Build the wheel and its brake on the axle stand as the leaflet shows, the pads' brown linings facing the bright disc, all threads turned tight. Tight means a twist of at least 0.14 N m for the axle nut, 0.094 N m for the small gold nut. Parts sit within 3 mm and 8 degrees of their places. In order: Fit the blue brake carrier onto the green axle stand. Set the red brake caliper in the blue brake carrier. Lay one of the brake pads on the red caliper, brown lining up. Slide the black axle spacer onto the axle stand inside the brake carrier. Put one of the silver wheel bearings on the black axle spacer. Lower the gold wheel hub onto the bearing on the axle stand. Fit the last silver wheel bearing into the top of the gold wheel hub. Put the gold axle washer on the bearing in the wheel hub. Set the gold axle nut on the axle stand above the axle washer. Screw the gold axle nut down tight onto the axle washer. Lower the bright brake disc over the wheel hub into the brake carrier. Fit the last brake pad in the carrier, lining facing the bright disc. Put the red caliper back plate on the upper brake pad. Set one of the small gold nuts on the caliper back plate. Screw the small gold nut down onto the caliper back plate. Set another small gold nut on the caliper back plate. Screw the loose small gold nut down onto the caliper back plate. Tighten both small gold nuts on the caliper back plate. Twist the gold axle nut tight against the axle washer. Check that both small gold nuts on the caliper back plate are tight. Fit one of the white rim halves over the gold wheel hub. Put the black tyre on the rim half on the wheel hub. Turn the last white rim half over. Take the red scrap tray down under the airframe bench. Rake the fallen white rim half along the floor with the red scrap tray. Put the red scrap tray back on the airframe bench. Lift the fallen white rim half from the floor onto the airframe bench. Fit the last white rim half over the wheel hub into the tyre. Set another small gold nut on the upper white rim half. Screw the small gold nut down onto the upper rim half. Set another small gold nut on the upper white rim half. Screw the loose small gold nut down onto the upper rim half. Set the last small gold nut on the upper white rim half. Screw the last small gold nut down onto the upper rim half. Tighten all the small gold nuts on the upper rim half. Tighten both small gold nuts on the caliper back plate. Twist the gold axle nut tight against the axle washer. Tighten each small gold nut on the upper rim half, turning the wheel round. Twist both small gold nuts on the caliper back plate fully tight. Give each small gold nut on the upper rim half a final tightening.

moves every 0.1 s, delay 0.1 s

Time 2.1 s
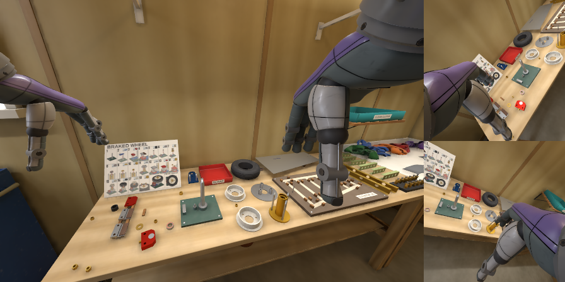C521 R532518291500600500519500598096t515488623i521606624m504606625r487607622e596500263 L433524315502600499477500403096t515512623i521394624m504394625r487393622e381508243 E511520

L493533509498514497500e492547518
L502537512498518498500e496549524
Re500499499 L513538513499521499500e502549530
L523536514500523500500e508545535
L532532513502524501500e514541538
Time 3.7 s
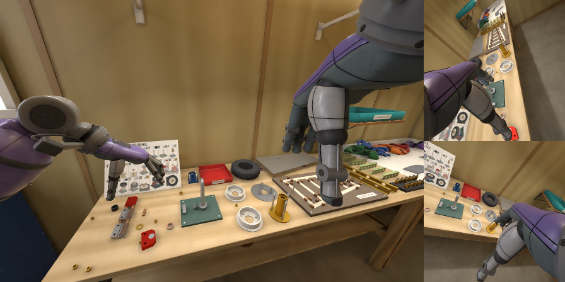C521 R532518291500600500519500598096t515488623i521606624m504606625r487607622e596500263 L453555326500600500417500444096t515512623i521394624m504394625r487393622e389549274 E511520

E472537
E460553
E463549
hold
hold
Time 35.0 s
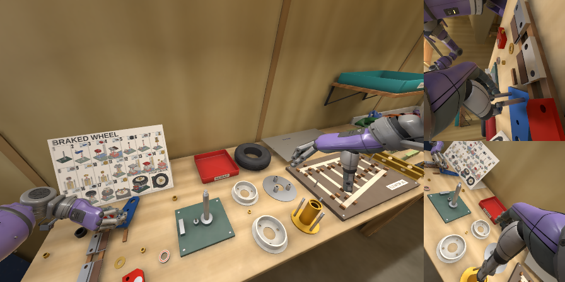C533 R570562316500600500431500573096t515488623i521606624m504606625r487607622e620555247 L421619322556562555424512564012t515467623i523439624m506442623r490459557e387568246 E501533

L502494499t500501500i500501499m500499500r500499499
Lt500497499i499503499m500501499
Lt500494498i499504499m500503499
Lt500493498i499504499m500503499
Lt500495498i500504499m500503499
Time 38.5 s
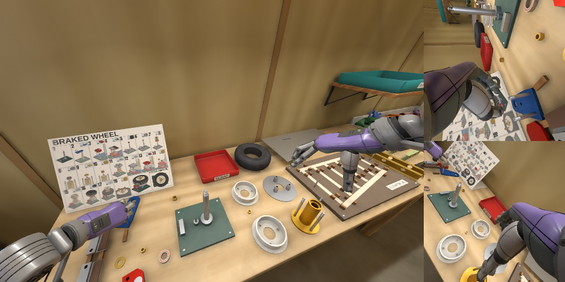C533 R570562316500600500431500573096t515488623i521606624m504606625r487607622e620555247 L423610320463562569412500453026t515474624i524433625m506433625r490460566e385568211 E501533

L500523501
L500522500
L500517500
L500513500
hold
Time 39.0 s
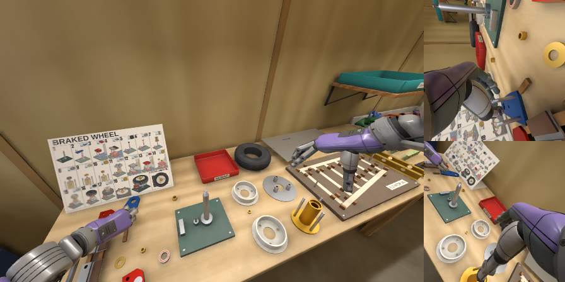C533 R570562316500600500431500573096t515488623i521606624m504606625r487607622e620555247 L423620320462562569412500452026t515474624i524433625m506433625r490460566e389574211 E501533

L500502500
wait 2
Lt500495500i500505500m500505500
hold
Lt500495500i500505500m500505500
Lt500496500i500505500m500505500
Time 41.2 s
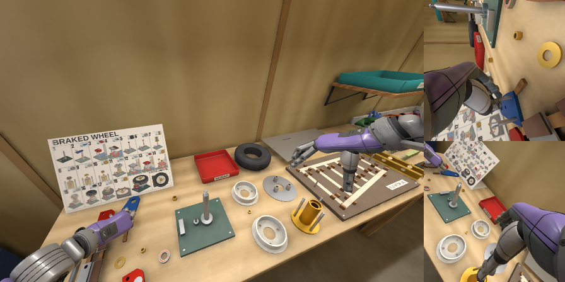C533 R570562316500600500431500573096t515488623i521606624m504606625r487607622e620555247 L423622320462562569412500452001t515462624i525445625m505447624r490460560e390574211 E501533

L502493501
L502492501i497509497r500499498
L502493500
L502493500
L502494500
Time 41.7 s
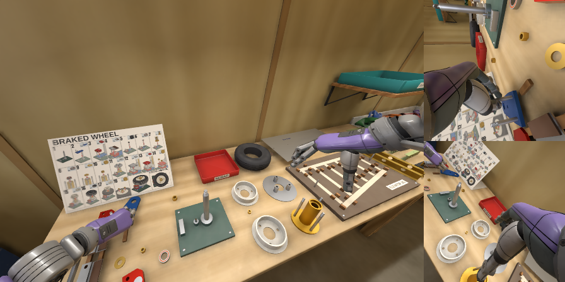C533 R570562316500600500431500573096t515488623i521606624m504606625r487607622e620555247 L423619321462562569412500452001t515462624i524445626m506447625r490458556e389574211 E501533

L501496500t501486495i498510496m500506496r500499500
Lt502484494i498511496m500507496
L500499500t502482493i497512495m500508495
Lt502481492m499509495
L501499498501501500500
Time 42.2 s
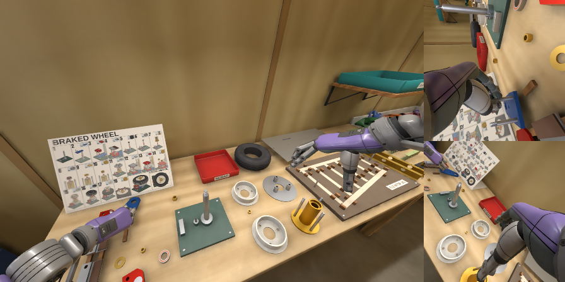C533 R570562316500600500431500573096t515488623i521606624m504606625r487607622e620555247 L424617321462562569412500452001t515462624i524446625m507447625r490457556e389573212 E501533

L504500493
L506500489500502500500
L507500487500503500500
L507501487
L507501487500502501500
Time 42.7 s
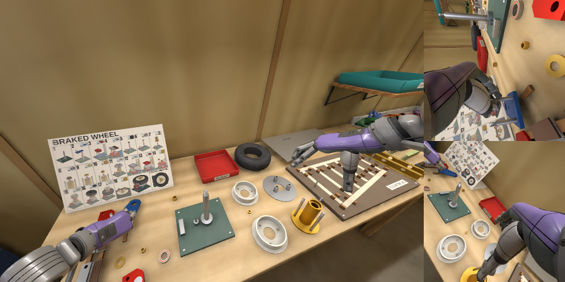C533 R570562316500600500431500573096t515488623i521606624m504606625r487607622e620555247 L426617317464562570411500455000t515461623i523445625m506447625r490457556e388572209 E501533

L506500488500502501500
L506501488500503500500
L506501490
L503500495501501500500
hold
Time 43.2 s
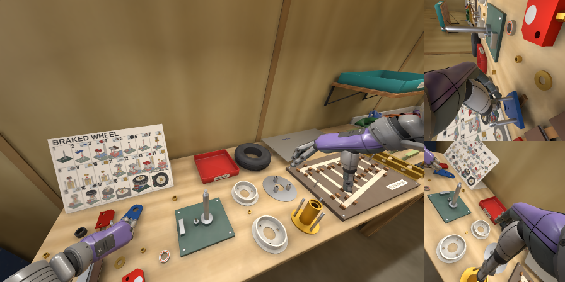C533 R570562316500600500431500573096t515488623i521606624m504606625r487607622e620555247 L429618311467562571409500458000t515461623i523445625m506447625r490457556e389570204 E501533

hold
hold
L500502499502500498500
L499504498503500496500
L498505497504500496500
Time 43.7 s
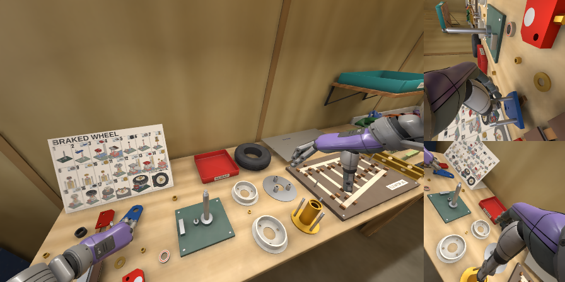C533 R570562316500600500431500573096t515488623i521606624m504606625r487607622e620555247 L430618310468561572409501458000t515461623i523445625m506447625r490457556e389570203 E501533

L498504498504500496500
hold
L499501499501499499500
hold
hold
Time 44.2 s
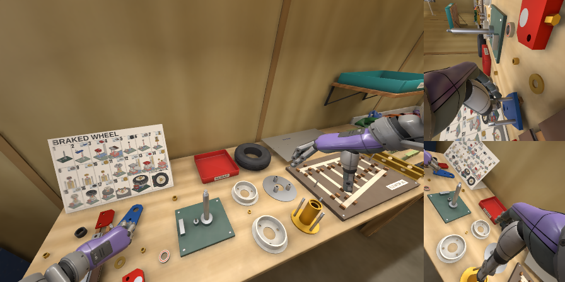C533 R570562316500600500431500573096t515488623i521606624m504606625r487607622e620555247 L429620310471559575410508458000t514461623i523445625m506447625r490457556e391571200 E501533

Lt503487495i498510496m500507496
Lt501495499i500503499m500502499
Lt500501500i500499500m500499500
Lt500501500i500498500m500499500
Lt500501500i499498500m500498500
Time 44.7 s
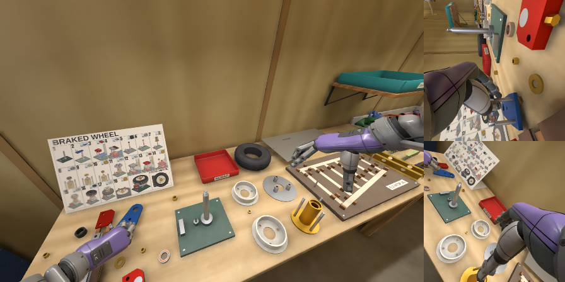C533 R570562316500600500431500573096t515488623i521606624m504606625r487607622e620555247 L429620310471559575410509458003t514462624i524444626m506446625r490457556e391571200 E501533

Lt500502500i500498500m500498500
Lt500506500i500494500m500493500r500501501
Lt501510500i500490500m500487499r500501505
Lt501509501m500489500r500501505
Lt501505500m500495500r500501505
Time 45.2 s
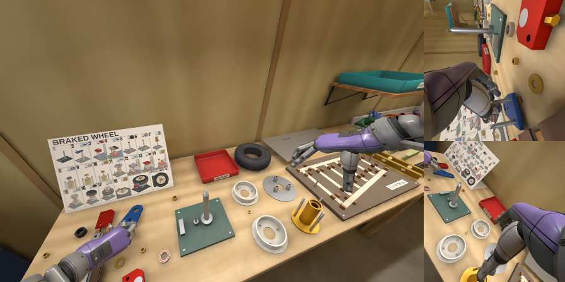C533 R570562316500600500431500573096t515488623i521606624m504606625r487607622e620555247 L429620310471559575410508458017t514469624i523437626m506437625r490458558e391571200 E501533

Lt500501500r500501505
Lr500501504
Lr500501503
Lm501500500
hold
hold
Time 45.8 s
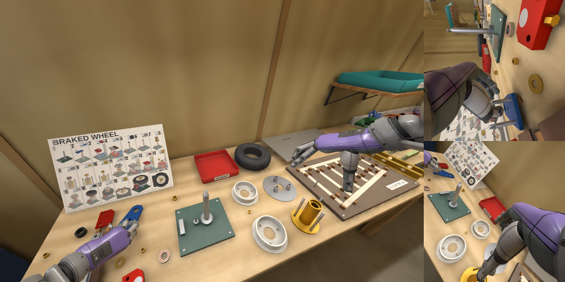C533 R570562316500600500431500573096t515488623i521606624m504606625r487607622e620555247 L429620310471559575410509458026t515473624i523432626m506432625r490460566e391571200 E501533

L500488501t500506500i500494500m500494500
L499476501499501500500t500512500i500489500m500489500
L494473502495503500500t500516500i500485500m500485500
L488477505491504499500t500517500i500483500m500483500
L483485508487506499500t500513500
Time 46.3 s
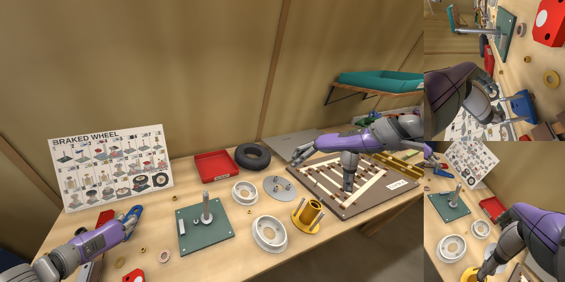C533 R570562316500600500431500573096t515488623i521606624m504606625r487607622e620555247 L427611310473563573409507460053t515487624i523419626m507419625r490460566e386565202 E501533

L481494510485507499500e473436545
L485498510486508499500e483447542
L488500510488506498500e491466532
L489500509488505498500
L490500508486506498500
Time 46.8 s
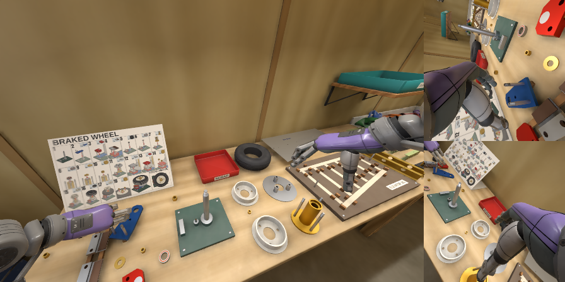C533 R570562316500600500431500573096t515488623i521606624m504606625r487607622e620555247 L420610314482579559405501470073t515497624i523410626m507410625r490460566e375537221 E501533

L493498509485508498500
L498499508484508498500
L502500507484508498500
L504500506483508498500e503491536
L507500506483508498500e506486541
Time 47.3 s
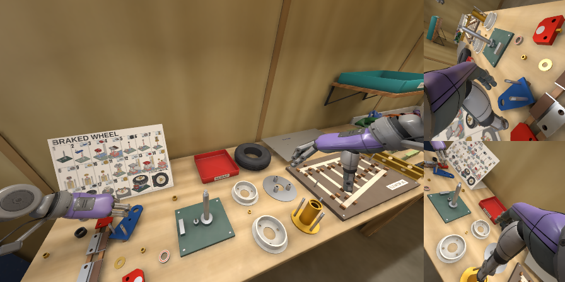C533 R570562315500600500431500573096t515488623i521606624m504606625r487607622e620555247 L419610317492593537401497484073t515497624i523410626m507410625r490460566e375534234 E501533

L510500506484508499500e509483541
L512501505484508499500e512485542
L515501504484508499500
L517501504483508498500
L519501504484508498500
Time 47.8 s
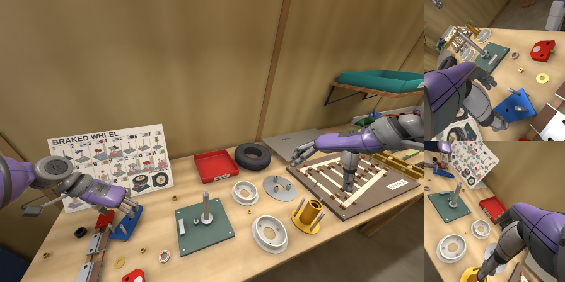C533 R570562315500600500431500573096t515488623i521606624m504606625r487607622e620555247 L425610319498600509400498500073t515497624i523410626m507410625r490460566e380527255 E501533

L518501504486507498500
L511501502492504499500
L504501500497502500500
hold
L499500500
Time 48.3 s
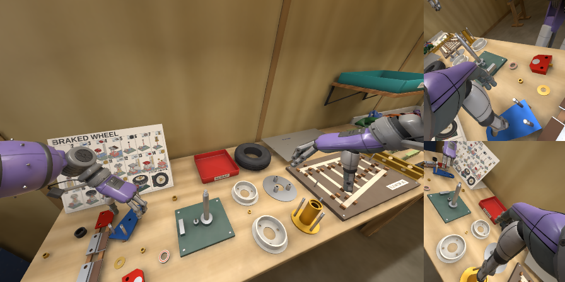C533 R570562315500600500431500573096t515488623i521606624m504606625r487607622e620555247 L431611319500600493400500509073t515497624i523410626m507410625r490460566e388526269 E501533

hold
Le498507498
Le496513495
Le495515493
Le496513494
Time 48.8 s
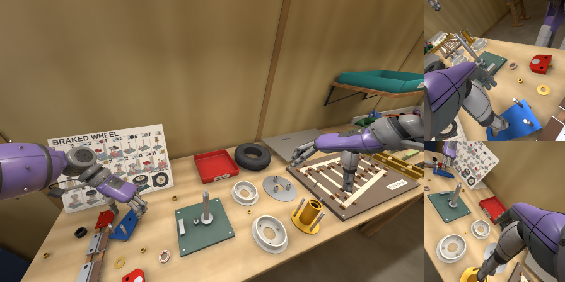C533 R570562316500600500431500573096t515488623i521606624m504606625r487607622e620555247 L431611319500600493400500509073t515497624i523410626m507410625r490460566e387528268 E501533

Le497511495
hold
hold
hold
L501485497
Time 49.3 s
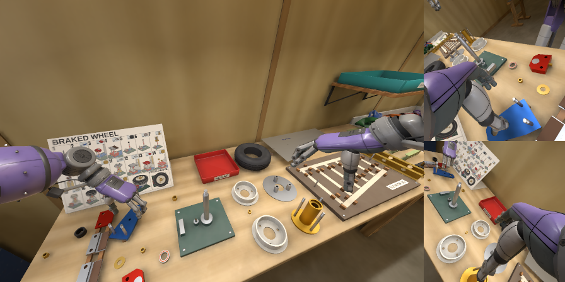C533 R570562315500600500431500573096t515488623i521606624m504606625r487607622e620555247 L431611319499600493400500509073t515497624i523410626m507410625r490460566e386532266 E501533

L503471494e495480490
L505464485e493473485
L508466477e490479478
L508470475
L507475477
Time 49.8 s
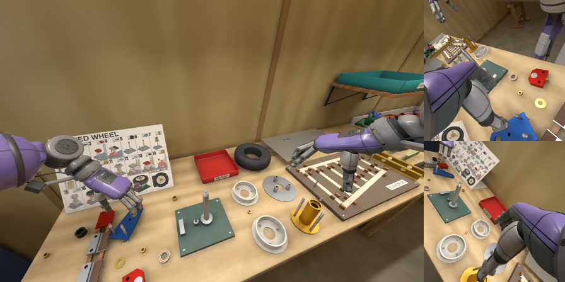C533 R570562316500600500431500573096t515488623i521606624m504606625r487607622e620555247 L433596312499600493400500509073t515497624i523410626m507410625r490460566e382524260 E501533

L505485487
L502494495
hold
hold
hold
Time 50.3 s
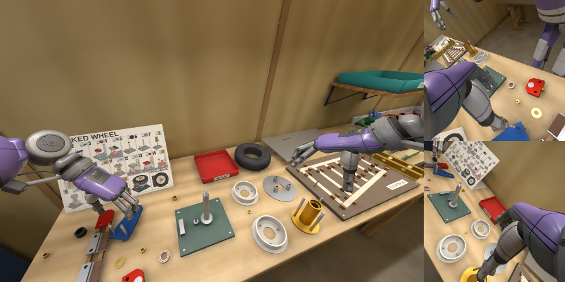C533 R570562315500600500431500573096t515488623i521606624m504606625r487607622e620555247 L435591307499600493400500509073t515497624i523410626m507410625r490460566e380524253 E501533

L499500500
L495499500500499501500
L490498500500498502500
L485497500501497502500
L480497499501496502500e495499488
L475496498501495503500e494500484
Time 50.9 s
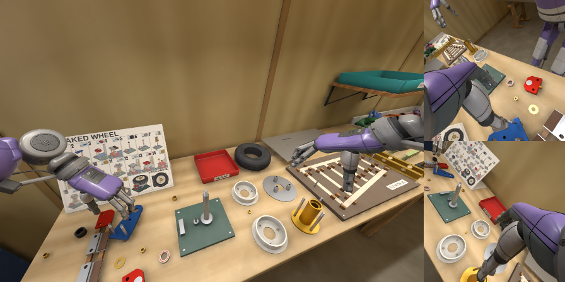C533 R570562315500600500431500573096t515488623i521606624m504606625r487607622e620555247 L431590307498600493400498506073t515497624i523410626m507410625r490460566e379524251 E501533

L472496497501494503500e494502481
Re501499499 L471497495501493503500e494505479
L471498493501493503500e494509479
L473500492500493502500e494514479
L475501492500493501500
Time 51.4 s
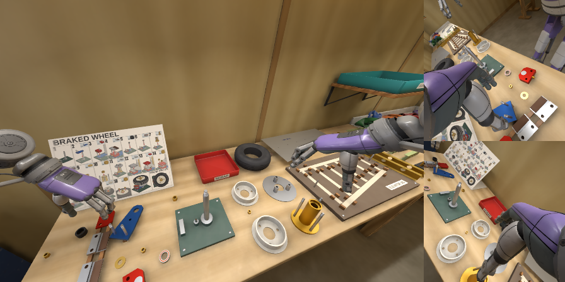C533 R570563316500600500431500573096t515488623i521606624m504606625r487607622e620555247 L417589306494600495400493495073t515497624i523410626m507410625r490460566e376526241 E501533

L478504492500494500500e498518482
L483507492499495499500e499519484
Re499502502 L489510493499496498500e501529488
L495511496499497497500e503535494
L502514500499499496500e505539499
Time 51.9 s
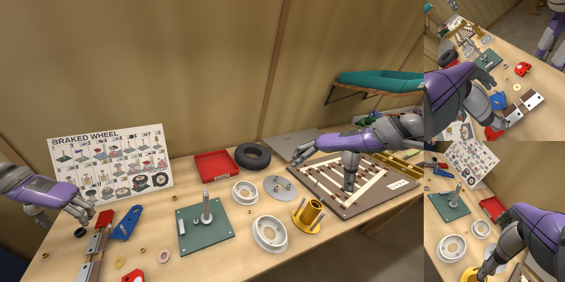C533 R570562315500600500431500573096t515488623i521606624m504606625r487607622e620554247 L406590301495600494401494485073t515497624i523410626m507410625r490460566e375535232 E501533

L509517503498501496500e507539506
L514514507499502496500e509535511
L518510510499504497500e510529515
L521509512499505497500e511527519
L523506514500506498500e512524522
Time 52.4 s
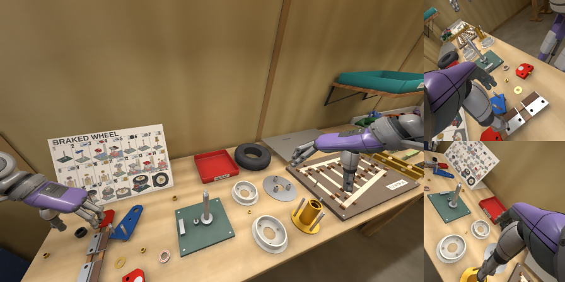C533 R570562316500600500431500573096t515488623i521606624m504606625r487607622e620555247 L411598303502600492401501486073t515497624i523410626m507410625r490460566e379554235 E501533

L525503515500507498500
L525500515501508499500
L523499515501507500500
L521497514501507501500
L519496512501506501500
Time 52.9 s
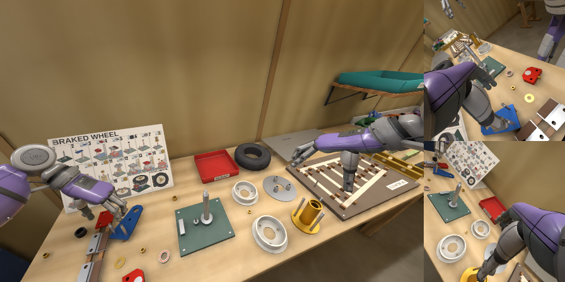C533 R570562315500600500431500573096t515488623i521606624m504606625r487607622e620555247 L424599311503600491400503499073t515497624i523410626m507410625r490460566e385564248 E501533

L516496510501505501500e508501517
L512497508501504501500
L509497506501503501500
L506499503
L502499501500501501500
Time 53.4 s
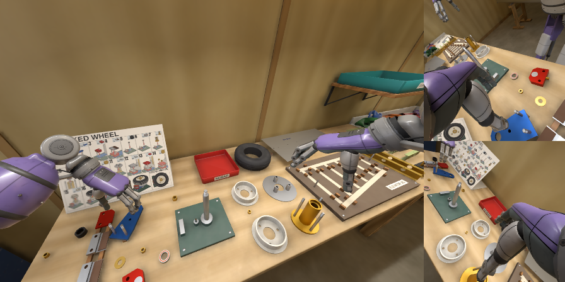C533 R570562316500600500431500573096t515488623i521606624m504606625r487607622e620555247 L431597316500600493400501508073t515497624i523410626m507410625r490460566e390566256 E501533

hold
hold
hold
L500501500500492500500
L499502500500485501500
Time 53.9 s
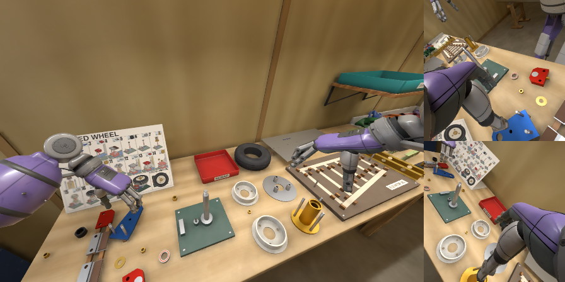C533 R570562316500600500431500573096t515488623i521606624m504606625r487607622e620555247 L432597316499600493400500508073t515497624i523410626m507410625r490460566e390566257 E501533

L498503500500481501500
L497503500500480501500
L498504500500480501500
L498503500500481501500
L498503500500481502500
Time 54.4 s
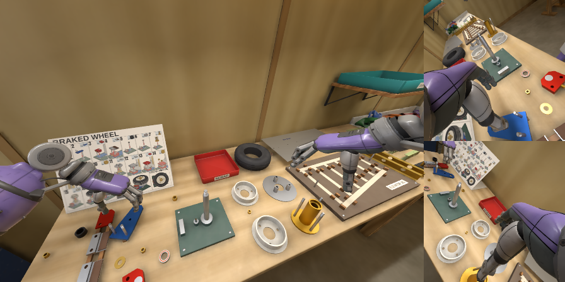C533 R570562316500600500431500573096t515488623i521606624m504606625r487607622e620555247 L431599316500600492403498474073t515497624i523410626m507410625r490460566e386565249 E501533

L498503500500480502500
L498503500500480501500
L498503500500481501500
L499503500500481501500
L499502500500481501500
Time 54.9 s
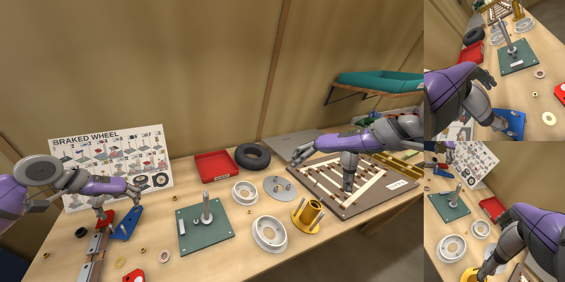C533 R570562316500600500431500573096t515488623i521606624m504606625r487607622e620555247 L430600316500600492419495442073t515497624i523410626m507410625r490460566e382562241 E501533

L498503500499480502500
L498503500499480502500
L498503500500480501500
L498503500500481501500
L498503499500481502500
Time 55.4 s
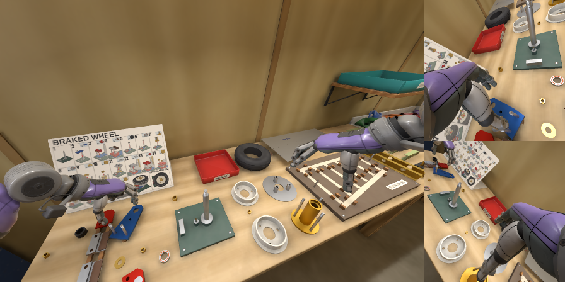C533 R570562316500600500431500573096t515488623i521606624m504606625r487607622e620555247 L429602316501600491445493417073t515497624i523410626m507410625r490460566e380558236 E501533

L498503500500481502500
L498503500500481501500
L499503500500480501500
L499503500499480502500
L499503500499480502500
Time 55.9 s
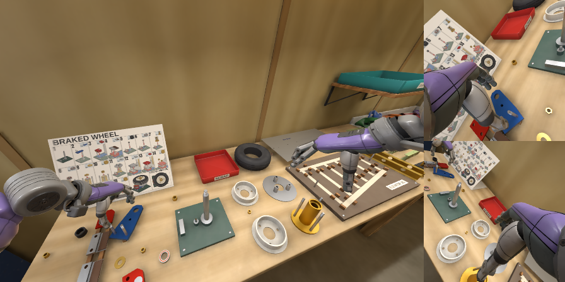C533 R570562316500600500431500573096t515488623i521606624m504606625r487607622e620555247 L428603316501600491477491403073t515497624i523410626m507410625r490460566e381560234 E501533

L498503500500481501500
L498503500500481501500
L498503499500481502500
L499503500500481502500
L498504500499480502500
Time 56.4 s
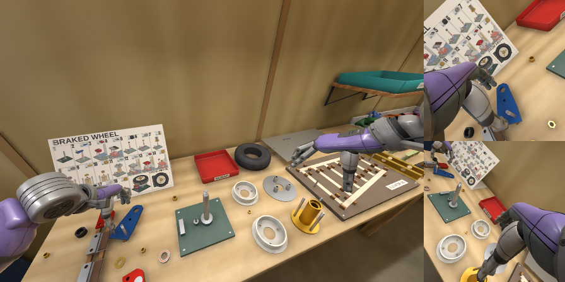C533 R570562316500600500431500573096t515488623i521606624m504606625r487607622e620555247 L427605316502600491512491401073t515497624i523410626m507410625r490460566e384566236 E501533

L498503500499480501500
L498503500500481501500
L499503500500481502500
L499503500499481502500
L498503500499480502500
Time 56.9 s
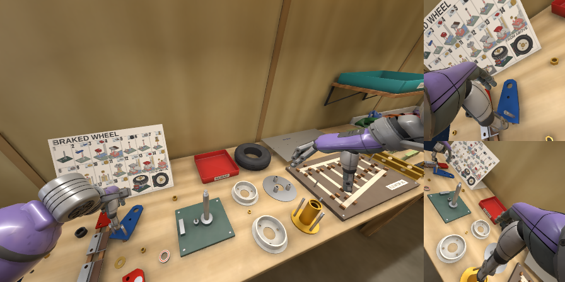C533 R570562316500600500431500573096t515488623i521606624m504606625r487607622e620555247 L426607316503600491546491412073t515497624i523410626m507410625r490460566e389574240 E501533

L498503500500481502500
L498503500500481502500
L498503500499481502500
L499503500499480501500e509505515
L500503500500481501500e492482520
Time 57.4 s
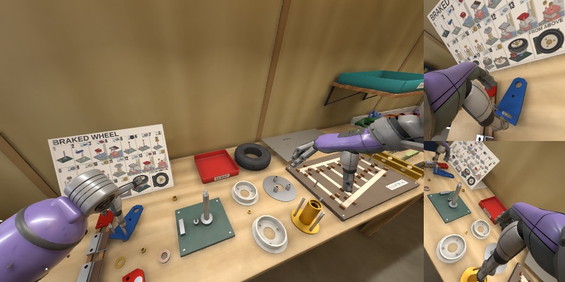C533 R570562316500600500431500573096t515488623i521606624m504606625r487607622e620555247 L425608316503600491574492433073t515497624i523410626m507410625r490460566e397581247 E501533

L499503500500481502500e480461526
L497503500499481502500e481454528
L497503500499480501500e488459526
L497503500499480501500e493465524
L498504499500480501500e498471522
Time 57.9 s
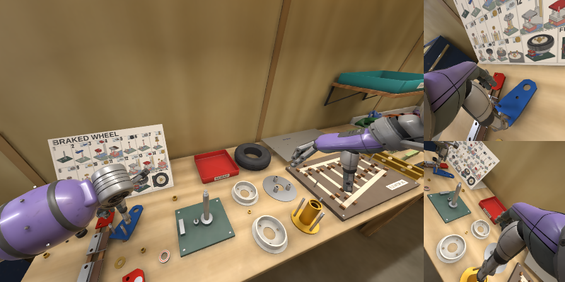C533 R570562316500600500431500573096t515488623i521606624m504606625r487607622e620555247 L424610316503600492593494463073t515497624i523410626m507410625r490460566e391565259 E501533

L498503499500481501500e501476520
L498502500500482501500e503481517
L499502500499489501500
hold
hold
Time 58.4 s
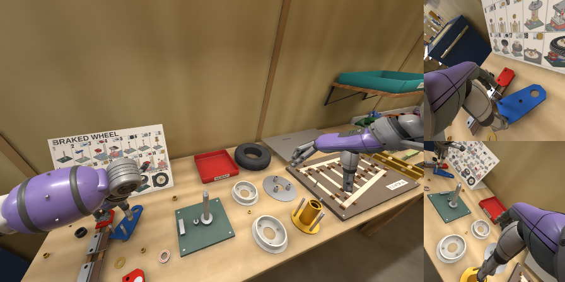C533 R570562316500600500431500573096t515488623i521606624m504606625r487607622e620555247 L423611316503600492599496490073t515497624i523410626m507410625r490460566e391554268 E501533

hold
L501509509e503496507
L501519517500501500500e508498512
L500525516e509504510
L500527509e507509505
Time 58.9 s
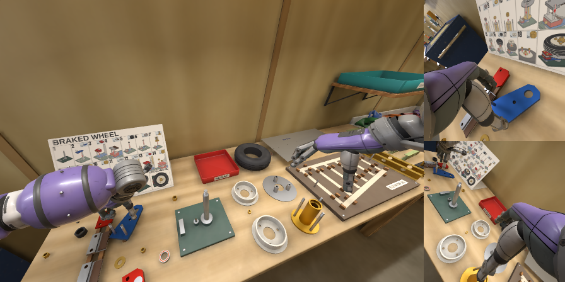C533 R570562316500600500431500573096t515488623i521606624m504606625r487607622e620555247 L424616320503600492599496489073t515497624i523410626m507410625r490460566e393554271 E501533

L500527503
L500525501
L500520500
L500514500
L500507500
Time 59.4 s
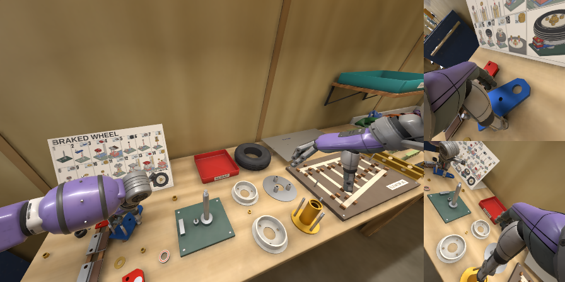C533 R570562315500600500431500573096t515488623i521606624m504606625r487607622e620555247 L424628321503600492599496489073t515497624i523410626m507410625r490460566e396559272 E501533

hold
Li501499500
hold
Lt500496500i501501500m500503500
L500501500500500501500t500494500i500503500m500505500
L501501500500500502500i500504500m500505500
L501501500t500495500i500504500m500505500
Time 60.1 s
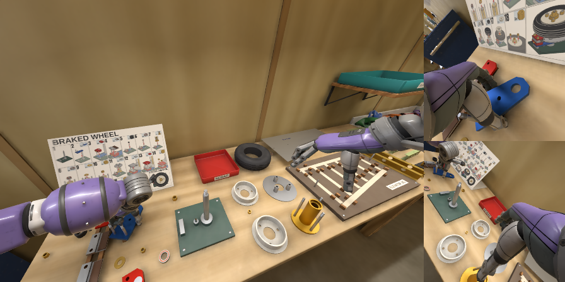C533 R570562315500600500431500573096t515488623i521606624m504606625r487607622e620555247 L424629321502600492599497489068t515494624i524410626m507412625r490460566e397560272 E501533

Lt500495500i500504500m500505500
Lt500495500i500504500m499500500
Lt500501500i500504500m500499500
Lt500501500i500505500
Li500505500
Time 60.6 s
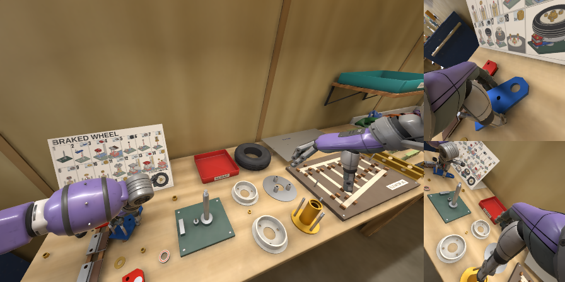C533 R570562315500600500431500573096t515488623i521606624m504606625r487607622e620555247 L424629321501600492599498489061t515490624i524415625m506415625r490460566e397560273 E501533

Li500505500
L500497500i500505500
L500493500i500505500
L500490500t500492500i500502500m500503500r500500499
L500490500t501483499i499504499m500507499r500500497
L500494500t501483498i499506499m500509498
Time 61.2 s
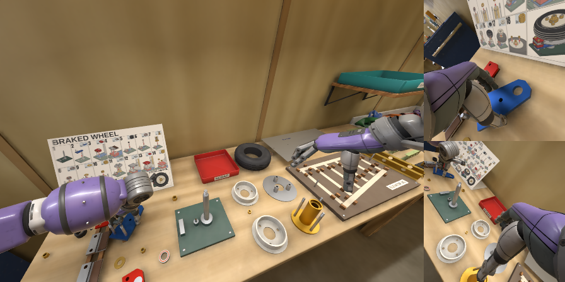C533 R570562315500600500431500573096t515488623i521606624m504606625r487607622e620555247 L424627321501600492599498489057t515490624i524420626m507415625r490460566e397559272 E501533

Lt501485498i499509499m500509499r500500497
Lt501488498i500509499m500509499r500500497
Lt500489498i500509499m499508499r500500497
Lt500490498i500508499m499508499r500500497
Lt499508503i501498502m500499502r500500505
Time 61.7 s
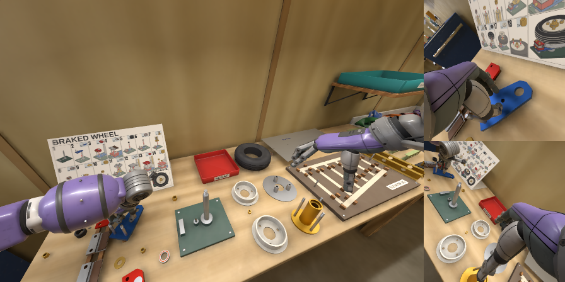C533 R570562315500600500431500573096t515488623i521606624m504606625r487607622e620555247 L424625321501600492599498489020t516466622i523432624m506430623r490460561e396558272 E501533

Lt499507503i501500501m501501502
Lt499504503i500501501m501502502
Li500504500m500504500
Lt500496500i500504500m500505500
Lt500494500i500504500m500505500
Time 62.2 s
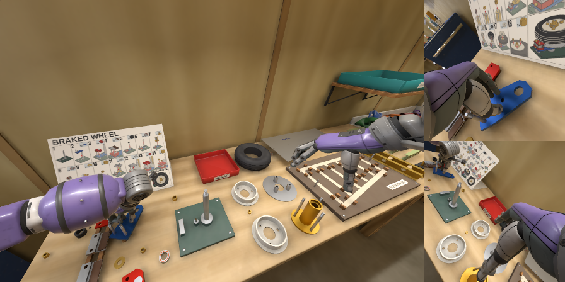C533 R570562315500600500431500573096t515488623i521606624m504606625r487607622e620555247 L424625321501600492599498489019t515469625i524436625m507434625r490460566e396558272 E501533

Li500504500m500505500
Lt500495500i500504500m500505500
Lt500495500i500505500m500505500
Lt500495500i500505500m500505500
Lt500495500i500505500m500505500
